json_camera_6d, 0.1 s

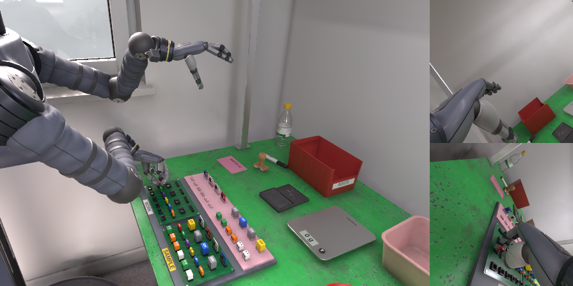R -205 142 1087, 23 97 10, 94 -25 23, 0, tips 10 44 121, 24 53 126, 6 58 127, -10 43 56, -22 42 51. L -1 -213 905, 63 61 47, -75 64 16, 96, tips 15 12 123, 21 -106 124, 4 -106 125, -13 -107 122, -28 -104 102. Base. Camera 1421, 3 -89 -46
{"right": {"position": [-0.205, 0.142, 1.087], "rotation": [-0.250, -0.042, 0.967, 0.941, -0.246, 0.233], "gripper": 0.000, "thumb": [0.010, 0.044, 0.121], "index": [0.024, 0.053, 0.126], "middle": [0.006, 0.058, 0.127], "ring": [-0.010, 0.043, 0.056], "little": [-0.022, 0.042, 0.051]}, "left": {"position": [-0.001, -0.213, 0.905], "rotation": [0.201, 0.456, -0.867, -0.747, 0.644, 0.165], "gripper": 0.096, "thumb": [0.015, 0.012, 0.123], "index": [0.021, -0.106, 0.124], "middle": [0.004, -0.106, 0.125], "ring": [-0.013, -0.107, 0.122], "little": [-0.028, -0.104, 0.102]}, "base": [0.000, 0.000, 0.000]}

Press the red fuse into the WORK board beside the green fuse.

{"right": {"position": [-0.207, 0.157, 1.089], "rotation": [-0.258, -0.034, 0.966, 0.942, -0.230, 0.244], "gripper": 0.000, "thumb": [0.022, 0.083, 0.096], "index": [0.017, 0.029, 0.113], "middle": [0.005, 0.032, 0.111], "ring": [-0.010, 0.043, 0.056], "little": [-0.022, 0.042, 0.052]}, "left": {"position": [0.001, -0.212, 0.906], "rotation": [0.201, 0.456, -0.867, -0.749, 0.643, 0.164], "gripper": 0.096, "thumb": [0.015, 0.012, 0.123], "index": [0.021, -0.106, 0.124], "middle": [0.004, -0.106, 0.125], "ring": [-0.013, -0.107, 0.122], "little": [-0.028, -0.104, 0.102]}, "base": [0.000, 0.000, 0.000]}
